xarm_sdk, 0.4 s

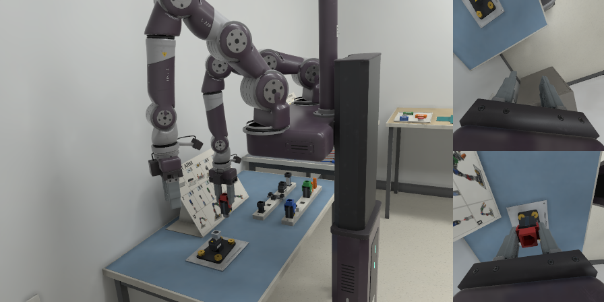R 328 10 184, -1 -1 -100, -100 0 1, 41. L 235 414 372, 0 -1 -100, -78 62 0, 48. Base. Camera -364 1106 762, 50 -82 -29, -86 -50 -8
right.set_servo_cartesian([328.5, 9.8, 184.2, 179.6, -0.5, -90.1])
right.set_gripper_position(374)
left.set_servo_cartesian([235.3, 413.6, 372.2, -179.7, -0.4, -128.3])
left.set_gripper_position(438)
base.move(0.0, 0.0, 0.0)

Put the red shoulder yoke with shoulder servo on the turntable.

right.set_servo_cartesian([334.5, 92.8, 183.6, 179.6, -0.1, -90.1])
right.set_gripper_position(180)
